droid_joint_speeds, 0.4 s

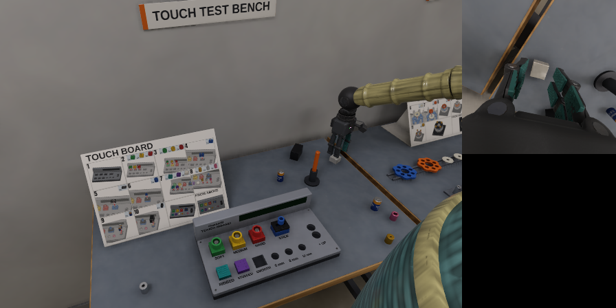R joints 100 44 51 74 -73 -62 -1, 868 -423 64, -1 0 -100, -41 91 1, 49. Torso joints 743. Base. Camera 52 279 799, 76 -22 -61, -29 -96 -1

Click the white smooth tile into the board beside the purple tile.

[0.00, 0.00, 0.00, 0.00, 0.00, 0.00, 0.00, 0.56, 0.000, 0.000, 0.000, 0.000]
